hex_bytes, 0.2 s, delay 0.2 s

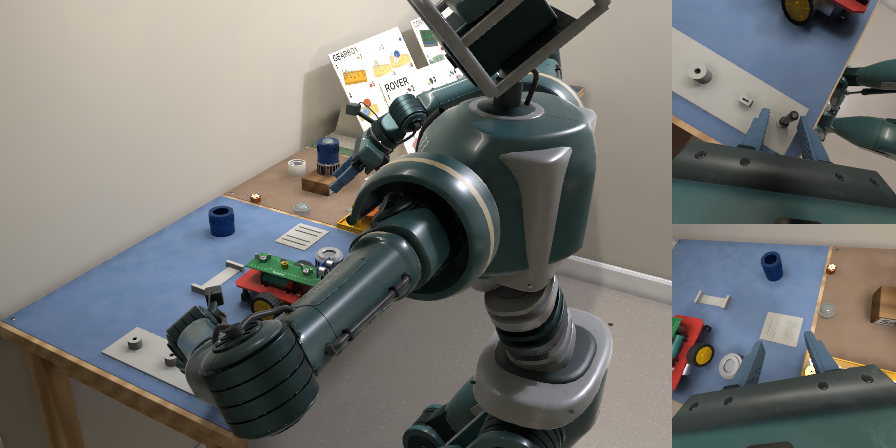R 2 608 1357, -67 74 8, 11 -1 99, 56. L -158 710 841, 11 81 57, 98 1 -21, 40. Base. Camera 745, 0 47 88, 100 0 0

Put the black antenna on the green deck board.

8008008008008008007E2800800800800800800FE3800800800
